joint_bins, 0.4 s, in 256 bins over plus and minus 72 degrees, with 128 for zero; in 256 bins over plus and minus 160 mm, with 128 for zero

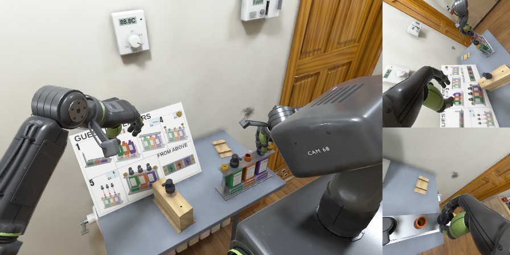R joints 90 56 -82 135 61 -108 105, 404 -234 1050, 0 1 -100, 83 -55 0, 25, tips 13 26 124, 24 66 125, 6 66 124, -10 42 56, -22 42 51. L joints 118 67 -78 109 113 -70 -29, 442 224 1268, 43 1 -90, -30 94 -14, 31, tips 15 -24 124, 24 -70 125, 6 -70 125, -10 -40 66, -21 -39 60. Torso joints 452. Base. Camera -63 295 1625, 73 -37 -58, -48 -87 -4

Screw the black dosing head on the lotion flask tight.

134 147 128 132 132 163 78 117 128 121 128 128 136 128 128 136 128 128 128 131 128 126 132 129 128 128 128 128 127 128 84 128 128 128 128 128 128 128 128 128 128 128 128 128 128 128 125 128 128 128
